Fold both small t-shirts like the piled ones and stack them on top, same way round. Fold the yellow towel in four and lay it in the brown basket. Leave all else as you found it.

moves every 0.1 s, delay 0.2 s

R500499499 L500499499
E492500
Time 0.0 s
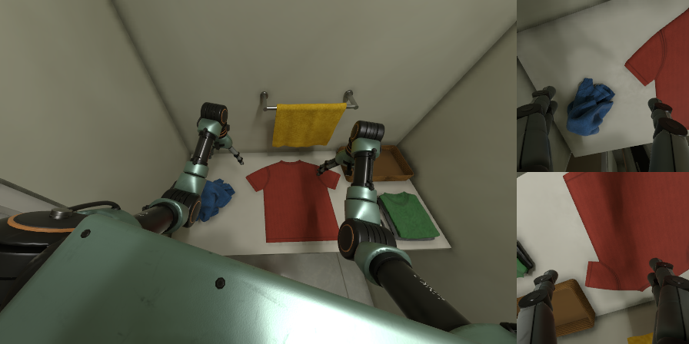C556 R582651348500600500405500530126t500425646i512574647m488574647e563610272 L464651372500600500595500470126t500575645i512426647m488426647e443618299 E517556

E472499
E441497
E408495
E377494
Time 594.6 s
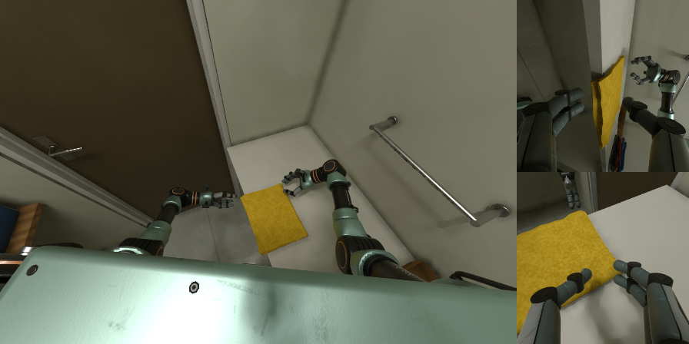C557 R533683348431572511512497599030t500476645i512523646m488523647e564624264 L468692335593534510534406504055t500537645i512465647m488465647e422626264 E505557

R495506505502503496500 L508504497501497496500t500503500
R495507506502504495500 L509504498501497495500m500499500
R495506506502504495500 L510504498501497495500
R495507505502503495500 L511503498501497496500
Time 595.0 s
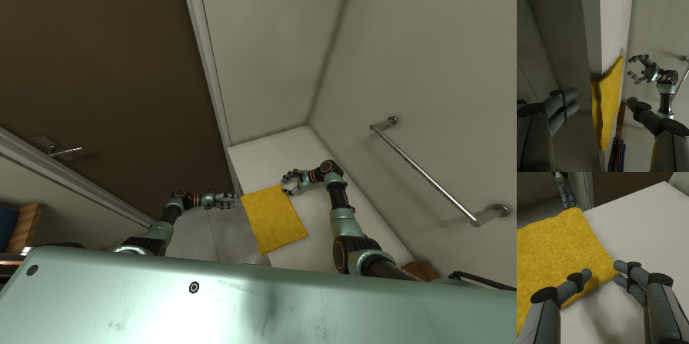C557 R532685350435574514515494599030t500476645i512523646m488523647e562624264 L470693335594530513530405504069t500543645i512458647m488457647e423626265 E505557

R496508505502503496500 L511502498501497497500
R496508504502502497500 L512502499
R497506503 L512501500500499498500
R498506502501501499500 L513500501
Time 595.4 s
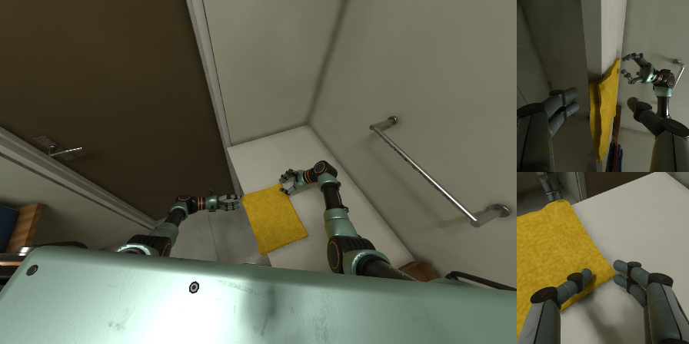C557 R530688353441578519519490598030t500476645i512523646m488523647e559624264 L475695334596524517524403504070t500544646i512457647m488457647e426626266 E505557

R499506501 L512500501
R500504500 L509499501
R500502500 L506499500
R500501500 L504499500
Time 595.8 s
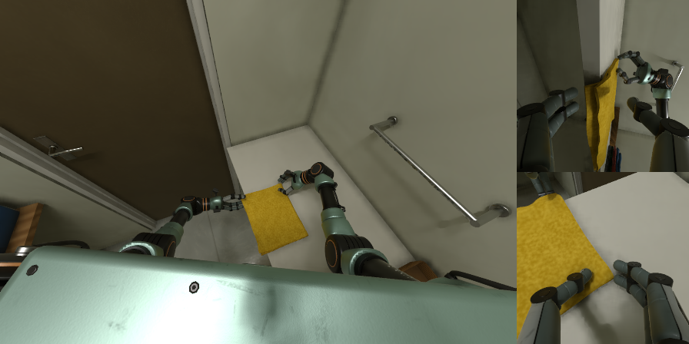C557 R529691354442579521520489597030t500476645i512523646m488523647e558623265 L479695335596522518522402504070t500544646i512457647m488457647e429626268 E505557

hold
Rt500501500
hold
Lt500496500i500504500m500504500
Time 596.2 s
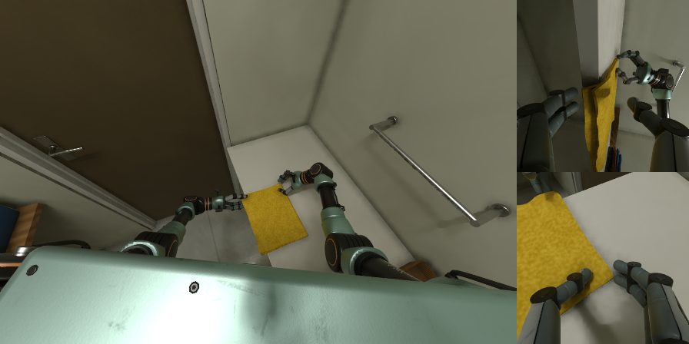C557 R529692355442579521520489597030t500475645i512523646m488523647e558623266 L481696335596522518522403504070t500544646i512457647m488457647e430626269 E505557

Lt500495500i500505500m500505500
Lt500495500
Lt500495500i500505500m500505500
Lt500495500i500505500m500505500
Lt500495500i500505500m500505500
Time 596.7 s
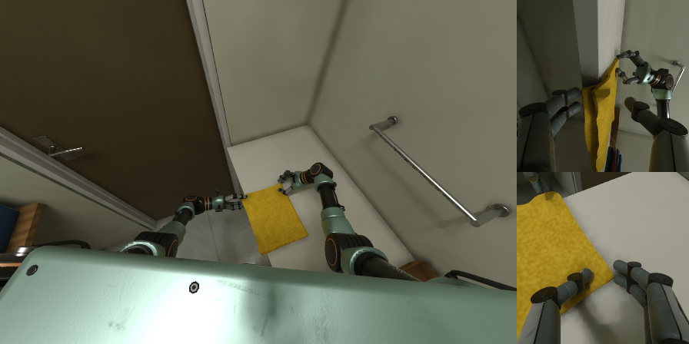C557 R529692354442579521520489597030t500476645i512523646m488523647e558623266 L481696335596522518522403504061t500539646i512461647m488461647e430626269 E505557

Lt500495500i500505500m500505500
Lt500495500i500505500m500505500
Lt500495500i500505500m500505500
Lt500495500i500505500m500505500
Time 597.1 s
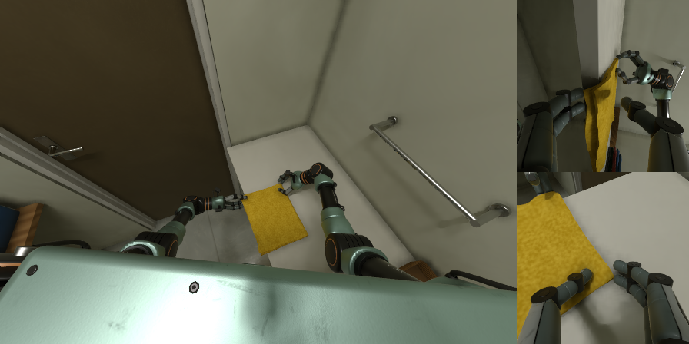C557 R529692354442579521520489597030t500476645i512523646m488523647e558623266 L481696335596522518522403504050t500534646i512467647m488467647e430626269 E505557

Lt500495500i500505500m500505500
Lt500495500i500506500m500505500
Lt500495500i500506500m500505500
Lt500495500i500506500m500505500
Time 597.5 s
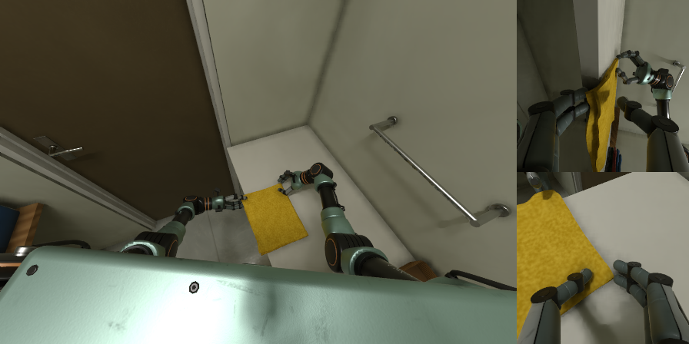C557 R529692354442579521520489597030t500476645i512523646m488523647e558623266 L481696335596522518522403504039t500528646i512472647m488472647e430626269 E505557

Lt500495500i500506500m500505500
Lt500495500i500506500m500505500
Rt500500501 Lt500495500i500506500m500505500
Lt500495500i500506500m500505500
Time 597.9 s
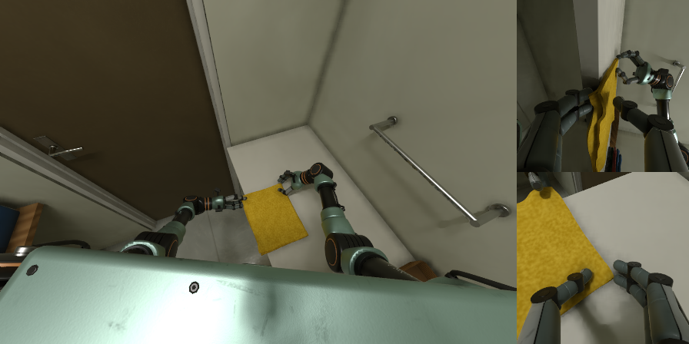C557 R529692354442579521520489597030t500476645i512523646m488523647e558623266 L481696335596522518522403504027t500522646i512479647m488478647e430626269 E505557

Lt500495500i500506500m500506500
Lt500495500i500506500m500506500
Lt500495500i500506500m500506500
Lt500494500i500506500m500506500
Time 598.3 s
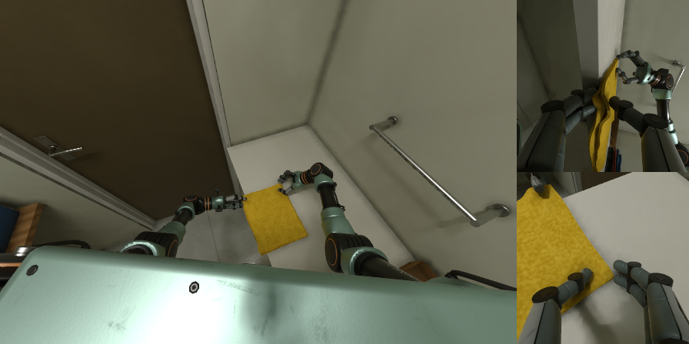C557 R529692354442579521520489597030t500476646i512523646m488523647e558623266 L481696335596522518522403504015t500517646i512486647m488483647e430626269 E505557

Rt500500499 Lt500494499i500506499m500507499
Lt500495499i500506499m500508499
Lt500498498i500507499m500504498
hold
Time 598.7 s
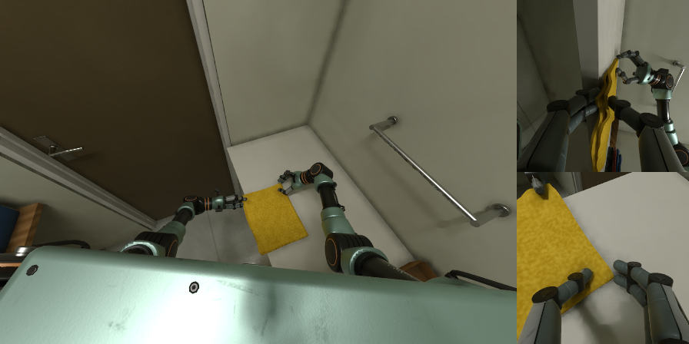C557 R529692354442579521520489597030t500476646i512523646m488523647e558623266 L481696335596522518522403504010t500515647i512491647m488485648e430626269 E505557

Li500507499
Li500502499
Lt500485494i500509495m500512495
Rt500501500 Lt500474488i500516491m500520492
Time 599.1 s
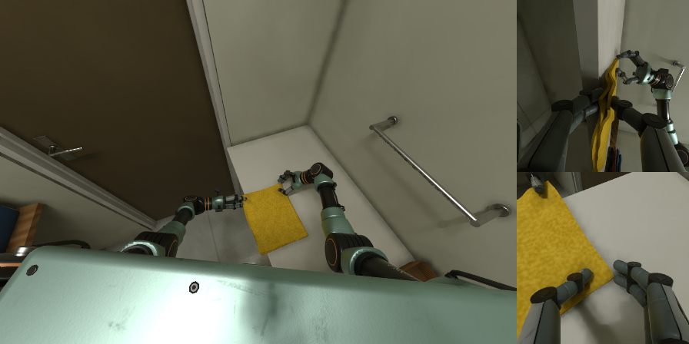C557 R529692354442579521520489597030t500476645i512523646m488523647e558623266 L481696335596522518522403504009t500517646i512495647m488486647e430626269 E505557

Lt500467482i500522487m500526488
Lt500472483m500520490
Lt500472483
hold
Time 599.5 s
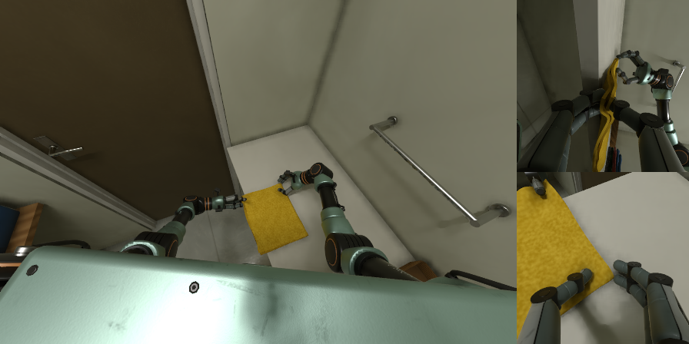C557 R529692354442579521520489597030t500476645i512523646m488523647e558623266 L481696335596522518522403504000t500512645i512496646m488492645e430626269 E505557

hold
hold
hold
hold
Rt500500501
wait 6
Rt500500499
hold
hold
hold
hold
R500500499
R499501499
hold
R498502500
Rt500499501 L500499499
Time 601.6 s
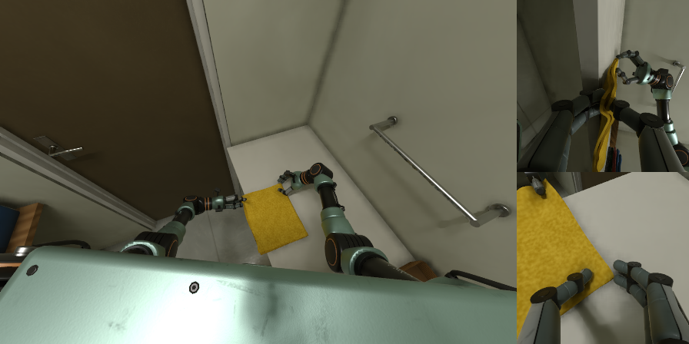C557 R529692354442579521520489597030t500476645i512523646m488523647e558623266 L481696335596522518522403504000t500512645i512496646m488492645e430626269 E505557

hold
hold
hold
hold
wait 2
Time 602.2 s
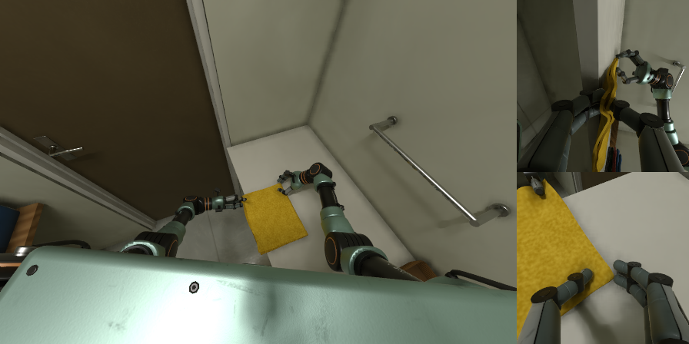C557 R528693355442579521520489597029t500477645i512523646m488523647e557623267 L481696335596522518522403504000t500512645i512496646m488492645e430626269 E505557

Rt500502501i500497500m500496500
R499502499t500504500i500496500m500495499
Rt500504500i500496500m500494500
Rt500505500i500496500m500495500
R499502500502501500500t500505500i500496500m500495500
Ri500496500m500495500
Rt500505500i500496500m500495500
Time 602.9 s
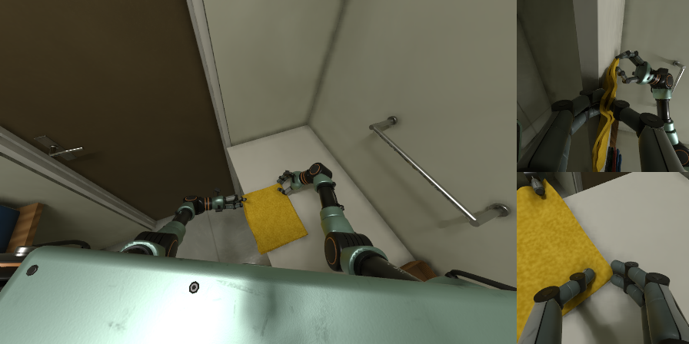C557 R528693355442579521520489597021t500480645i512519646m488518647e557623267 L481696335596522518522403504000t500512645i512496646m488492645e430626269 E505557

R500502499501501499500i500496500m500495500
Rt500504500i500496500m500494500
R500503499501501500500t500505500i500495500
Rt500505500i500495500m500493499
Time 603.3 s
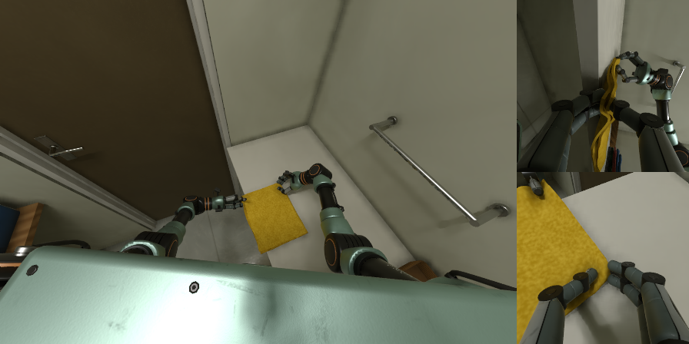C557 R528693355442579523521488597013t500484645i512514646m488514647e557623266 L481696335596522518522403504000t500512645i512496646m488492645e430626269 E505557

R500503498501500500500t500505500i500495500m500493499
Rt500506500i500495500m500493499
Rt500506499i500495500m500492499
Rt500501499i500495500m500492499
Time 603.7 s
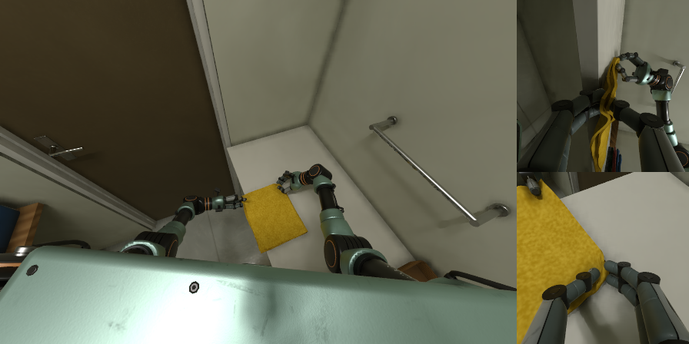C557 R528693355443578524522486597006t500487646i512509647m488511648e557624265 L481696335596522518522403504000t500512645i512496646m488492645e430626269 E505557

Ri500495500m500491499
R499504498i500494500m500491498
Rt500506498i500497498m500493497
Rt500518492i500489494m500485492
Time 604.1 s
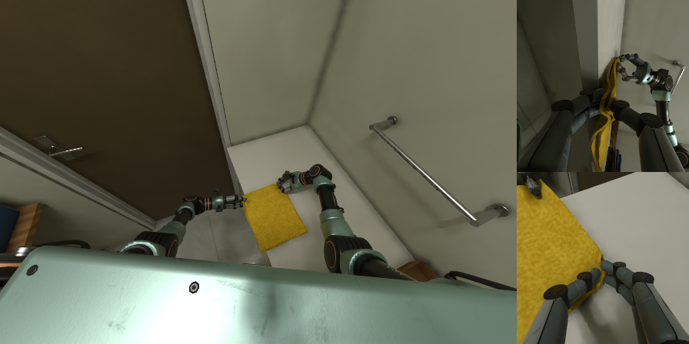C557 R528692356443578525522485596001t500488646i512504647m488508649e557624265 L481696335596522518522403504000t500512645i512496646m488492645e430626269 E505557

Rt500528485i500482489m500477487
Rt500530482i500480488m500474485
Rt500527483
Ri500489493
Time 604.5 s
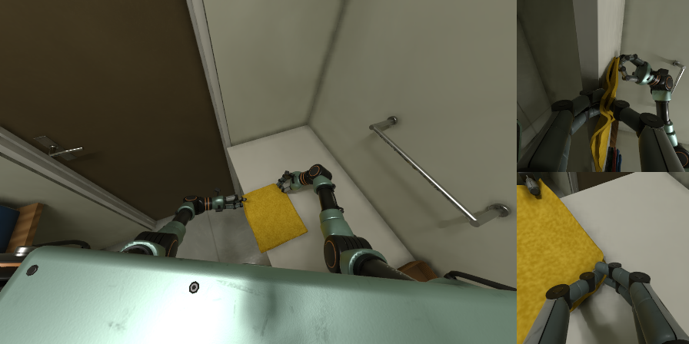C557 R528693356443578525522485596000t500494644i512494642m488508647e557624265 L481696335596522518522403504000t500512645i512496646m488492645e430626269 E505557

hold
R500502496498500500500 L500497498502500501500
R501499494497499501500 L501494497504501502500
R502495492497498503500 L502491495506502503500
R504491492497497504500 L503488494509503504500
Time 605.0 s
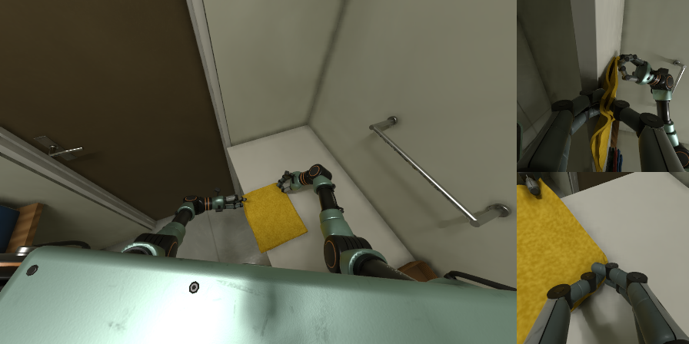C557 R528693355443578524522486597000t500495644i512493641m488508647e557624265 L481695335596523518523403502000t500512645i512496646m488492645e430626268 E505557

R504487493496496505500t500522486i500492495m500475488 L504486492511503504500
R504486492496496505500t500517491i500496498m500480491 L504485492511503504500
R503489493497497505500t500511494i500501500m500484494 L503487493509503504500
R503492495497498504500t500510495m500485494 L502490495507502503500
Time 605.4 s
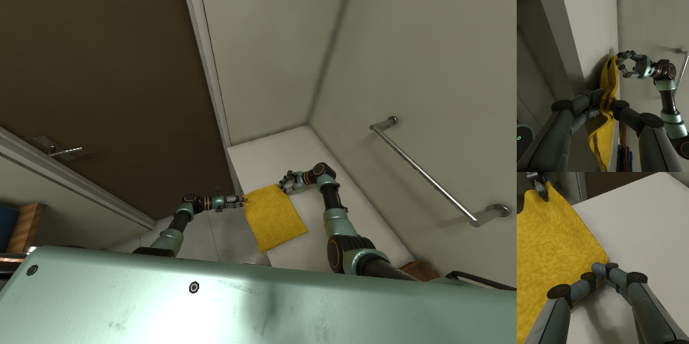C557 R529689352437576518518492598000t500495644i512493641m488508647e559624265 L483691333595526518528405489000t500512645i512496646m488493645e429628259 E505557

R502494497 L501494497504501501500
hold
Rt500511494
hold
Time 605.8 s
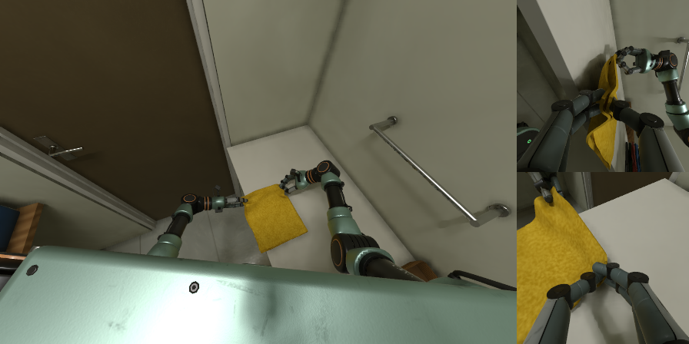C557 R530686350434574514516496599000t500494644i512494642m488508648e561623265 L483687331594528518531407481000t500511645i512496646m488493645e428629253 E505557

hold
L501499498501501500500
R501497497502498500500 L501497497504502501500
R502495495503496501500 L502494496508503502500
R504492492505494502500 L502491493512505503500
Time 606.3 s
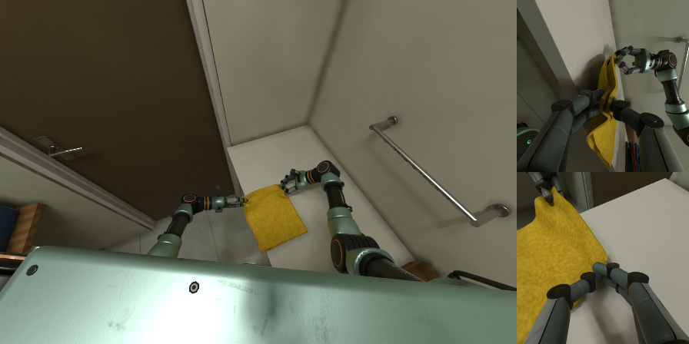C557 R530686350434574514516496599000t500494644i512494642m488508648e561623265 L483687331595527517531407480000t500511645i512496646m488493645e428629253 E505557

R504490491506493502500 L503489491514506504500
R505489490507493502500 L504488491516506504500
R505489490507493502500 L504489491516506504500
R505489490507492502500 L504489491516507503500
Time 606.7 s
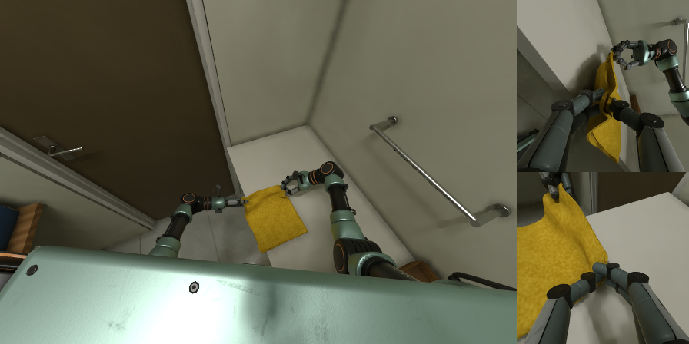C557 R531683347431571513507489599000t500494644i512494642m488508648e563624262 L484684329594529515533414462000t500511645i512496646m488493645e428629250 E505557

R504489490507492502500 L504489491516507503500
R505490490507492502500 L504489491517507503500
R505491489508492502500 L503490490517506504500
R505491489508493502500 L503491490516506504500
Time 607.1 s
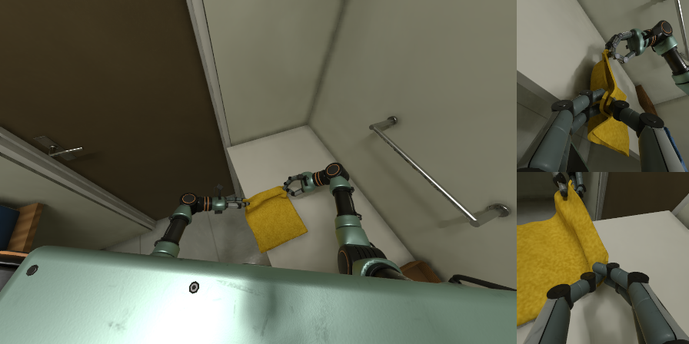C557 R533679344428568513497479598000t500494644i512494642m488508647e565626259 L486680325594530514532426440000t500511644i512496646m488493645e428630245 E505557

R505492489508493502500 L504492490516507503500
R505493489508493502500 L504492490516507503500
R504493490509492502500 L504493490516506503500
R504494489509493502500 L504494490517506503500
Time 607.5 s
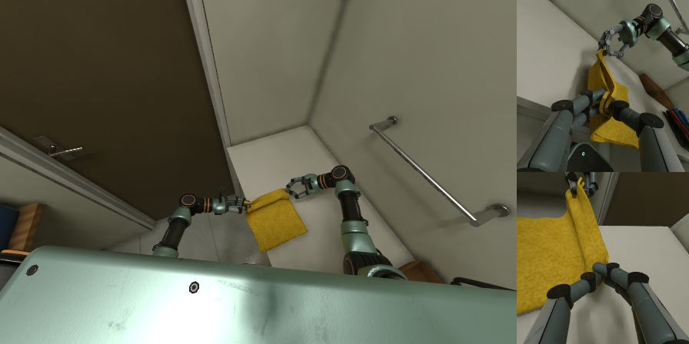C557 R535676340425565513488468594000t500494644i512494642m488507647e568627254 L487676322594532512529444422000t500511644i512496646m488493645e427630241 E505557

R505495489509493502500 L504494490516506503500
R505496489510493503500 L504495489516507503500
R505495489510493503500 L504495489516507502500
R505496489510493502500 L504496489517507502500
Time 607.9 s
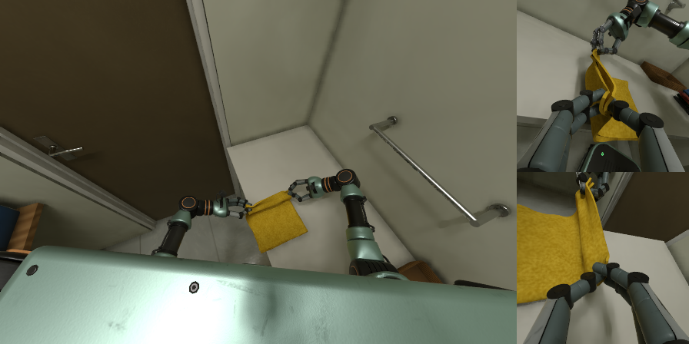C557 R536673335422561513480456587000t500494644i512494642m488507647e571628250 L489674318594533512524465409000t500510644i512496646m488493645e428629236 E505557

R504497488510493502500 L504497488516506503500
R505497488510493502500 L504497488517506503500
R505498488510494501500 L503498489516507502500
R505499489510494501500 L503498489517507502500
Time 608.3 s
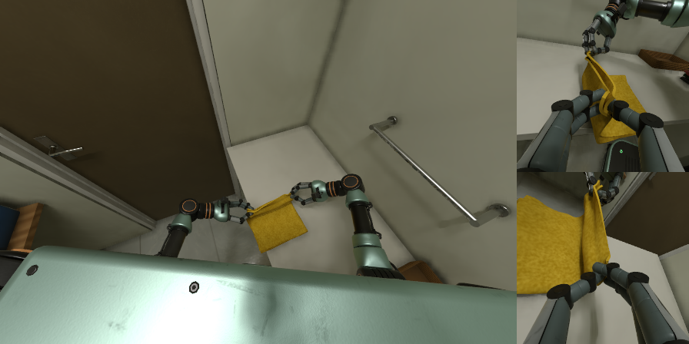C557 R538672331419557514473443577000t500494644i512494642m488507647e574628245 L491673313593534511516488402000t500510644i512496646m488494645e429629232 E505557

R504499489510494501500i500499500 L504498489516506502500
R504499489510494501500 L504499489516506503500
R504500489511495501500 L503500489516507503500
R505501488511495501500 L503501489516507502500
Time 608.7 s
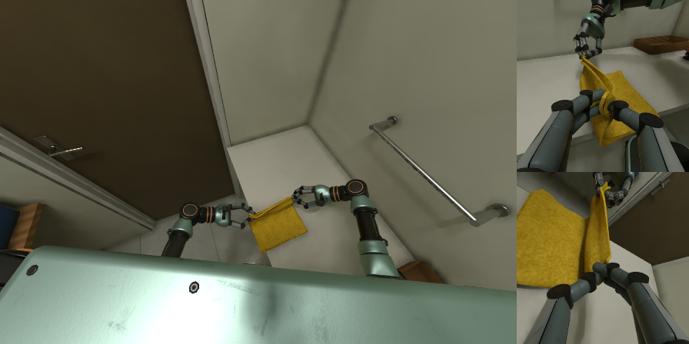C557 R540672327417554514468432566000t500494644i512494642m488507647e577628241 L492672309593534510507512401000t500510644i512496646m488494644e430629228 E505557

R505501488511495500500 L504501489516507502500
R505501488511495500500 L504501489517507503500
R505502489511495500500 L503502488517507503500
R505503489510495501500 L503502488517507502500
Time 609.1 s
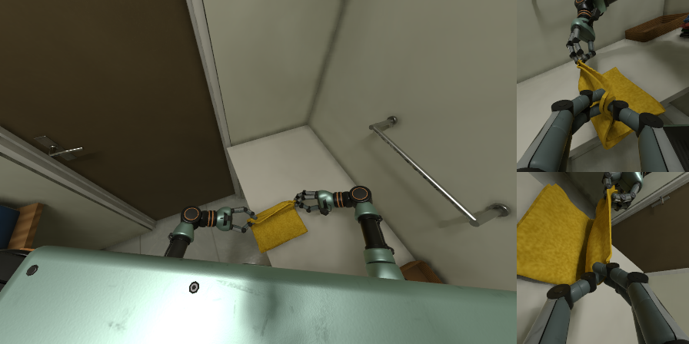C557 R542672322415551516464423552000t500494644i512494642m488507647e580628236 L494673305593535509496534406000t500510644i512496646m488494644e432628225 E505557

R504503489510496500500 L504502489516507502500
R505503488510496500500t500514493i500497499m500483493 L504503489516507502500
R505503488510496500500t500513493i500498499m500484493 L503504489516507502500
R505504488509496500500t500511495i500499500m500486494 L503504488516507502500
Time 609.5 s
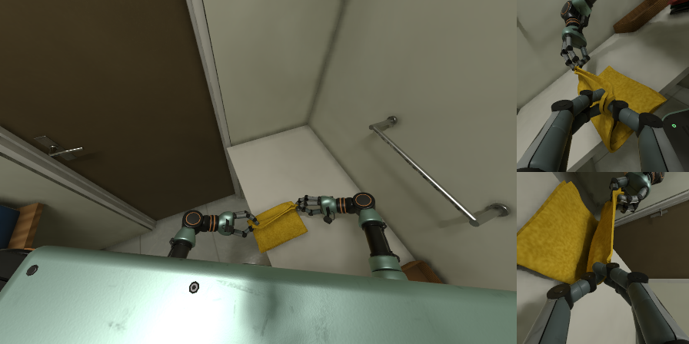C557 R543674318414548518461416538000t500494644i512494642m488507648e582627232 L496674301593536509486555418000t500510644i512496646m488494644e434627221 E505557

R504505488508497500500t500513494i500498499m500484493 L503504488516507503500
R505505488508497499500t500516492i500496498m500482492 L504505488516507503500
R505506488508497499500t500518489i500493496m500479490 L504506489517507502500t500475485
R505506489508497499500t500521487i500491495m500477488 L503506489516507502500
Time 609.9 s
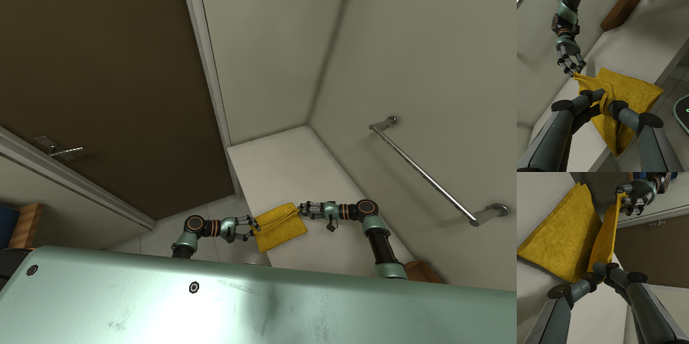C557 R545676313413546519459412525000t500495644i512494642m488507648e584626227 L497676296592537508477572434000t500510644i512496646m488495644e435627218 E505557

R504507488508498500500t500523485i500489493m500475486 L503507488516507502500
R505507488508498500500t500526483i500488492m500473485 L503507488516507502500
R505508488508498499500i500488492 L503508488517508502500
R505509488508498499500 L503509488517508502500
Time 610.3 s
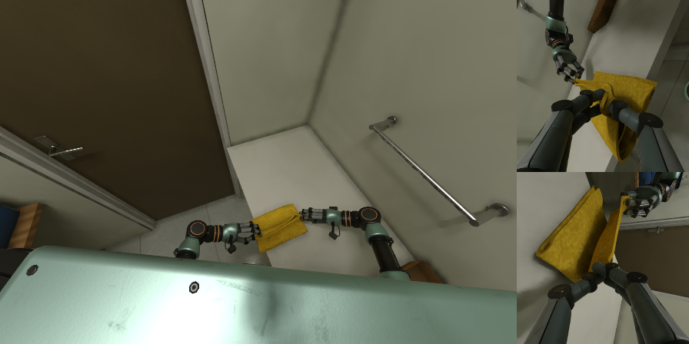C557 R547679309413544521458410513000t500495644i512493642m488507648e586625223 L499679292592538508469584455000t500510644i512496646m488495644e438626215 E505557

R504510489507499499500 L503510488516507502500
R504509491506499500500 L503509490512505502500
R503506493505499500500 L502506493509504501500
L500503497
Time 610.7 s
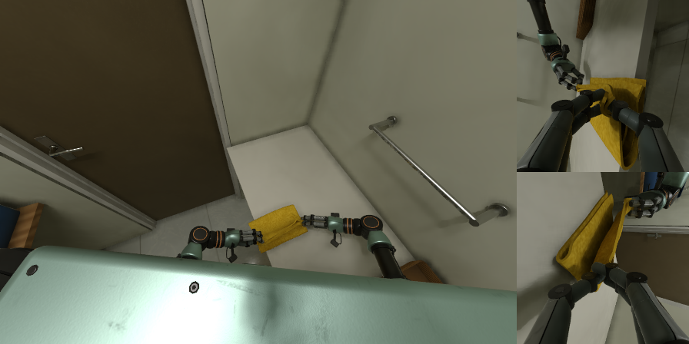C557 R549683304413543524456410503000t500495644i512493642m488507648e587625220 L501683287592538507464591479000t500510644i512496646m488495644e440625213 E505557

Lm500516492
R500499500 L498500500500500501500
hold
hold
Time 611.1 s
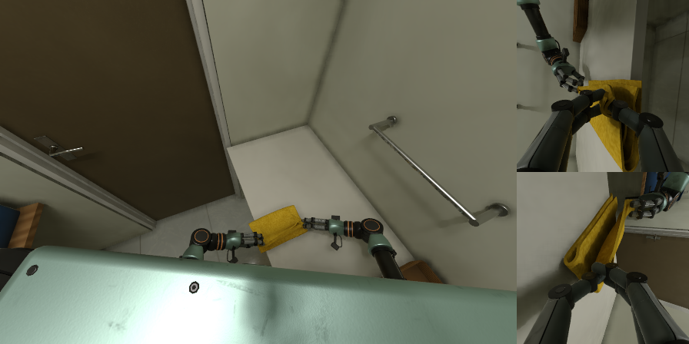C557 R550684303413542524457410499000t500496644i512493642m488507648e587624219 L502685286592538507463592485000t500510644i512496646m488495644e441625213 E505557

R500500498501500499500 L499500498501501500500
R501500497502499499500 L499501498502501500500
R502501495503499499500 L499503497503502500500
R503502493504499499500 L499504497503502499500
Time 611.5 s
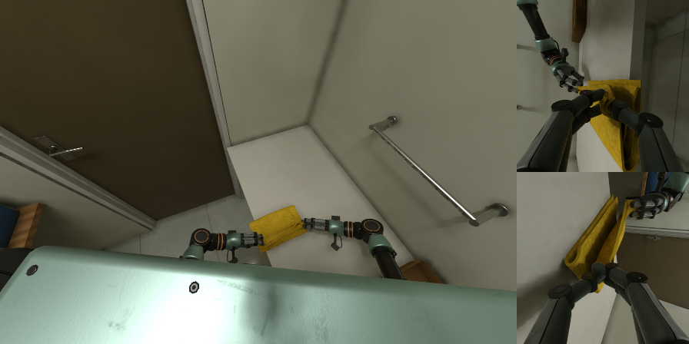C557 R550684302413542525456410498000t500496644i512493642m488507648e587624219 L502685286592539507462592487000t500510644i512496646m488495644e441625213 E505557

R503503493505498498500 L499504497503502499500
R502503493505498498500 L498504497503502500500
R502504494504498498500 L498505497503501500500
R502505494504499498500 L498505497503501500500
